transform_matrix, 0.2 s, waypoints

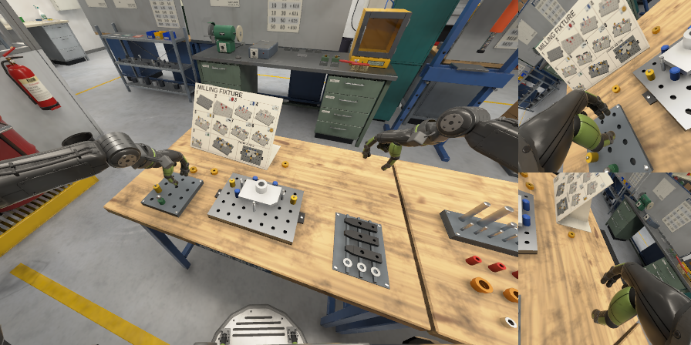R 541 -401 165, 0 0 -100, 91 42 0, 52, tips 15 13 124, 23 80 125, 6 81 126, -10 40 66, -21 39 60. L 523 265 113, -1 0 -100, -95 32 1, 30, tips 14 -24 124, 24 -69 125, 6 -69 125, -10 -40 66, -21 -39 59. Base. Head -1 46. Camera 104 -2 569, 69 -1 -72, -2 -100 0
right matrix: -0.420 0.908 0.003 0.541 0.908 0.420 0.000 -0.401 -0.002 0.003 -1.000 0.165; gripper: 0.052; thumb: 0.015 0.013 0.124; index: 0.023 0.080 0.125; middle: 0.006 0.081 0.126; ring: -0.010 0.040 0.066; little: -0.021 0.039 0.060
left matrix: -0.320 -0.948 -0.006 0.523 -0.948 0.319 0.002 0.265 0.000 0.006 -1.000 0.113; gripper: 0.030; thumb: 0.014 -0.024 0.124; index: 0.024 -0.069 0.125; middle: 0.006 -0.069 0.125; ring: -0.010 -0.040 0.066; little: -0.021 -0.039 0.059
base: 0.000 0.000 0.000
head: -0.018 0.804

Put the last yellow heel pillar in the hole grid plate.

right matrix: -0.411 0.912 0.004 0.540 0.912 0.411 -0.001 -0.402 -0.002 0.003 -1.000 0.166; index: 0.023 0.081 0.125; ring: -0.010 0.040 0.065
left matrix: -0.295 -0.955 -0.008 0.535 -0.955 0.295 0.003 0.358 0.000 0.008 -1.000 0.101; gripper: 0.029; thumb: 0.015 -0.023 0.124; little: -0.021 -0.039 0.060
base: 0.000 0.000 0.001
head: -0.022 0.802
